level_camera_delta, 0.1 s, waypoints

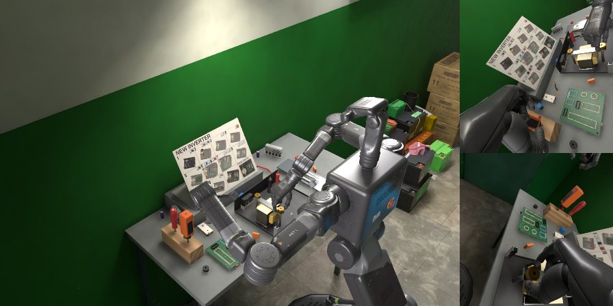R 212 1258 1372, 0 100 1, -90 1 -44, 17, tips 17 24 124, 15 69 126, 6 43 69, -10 40 61, -22 40 55. L -83 1102 1162, 0 100 0, 6 0 -100, 20, tips 17 -22 107, 17 -72 108, 6 -43 74, -10 -40 66, -21 -39 59. Base. Camera 1375, 0 57 82, 100 1 0

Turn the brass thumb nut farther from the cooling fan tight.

R500500500500501500501t500500500i500499500m500501503r500500500l501500501 L501500501500500500501t500500500i500499501m500499500r500500499l500500500 B500501500
